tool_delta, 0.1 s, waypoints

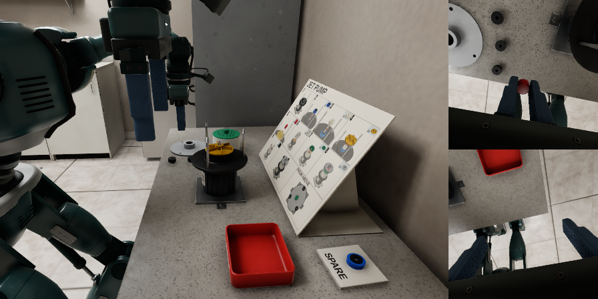R -91 100 345, 0 100 1, 7 1 -100, 110. L -124 253 766, 0 100 0, 8 0 -100, 17. Base. Camera 404, 0 40 92, 100 0 0

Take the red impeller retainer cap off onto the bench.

R499500500499500500500 L487486570500500501483 B500500500
